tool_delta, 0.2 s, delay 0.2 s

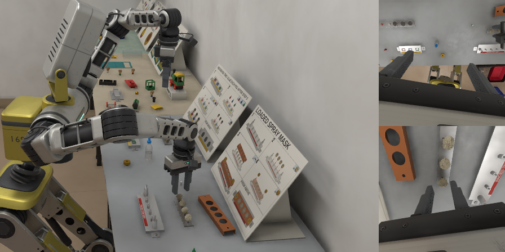R 33 810 1291, 0 100 0, -84 0 -55, 34. L -40 526 1547, 0 100 0, -2 0 -100, 110. Base. Camera 864, 3 41 91, 100 -7 0

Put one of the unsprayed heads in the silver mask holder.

R501501501500500500493
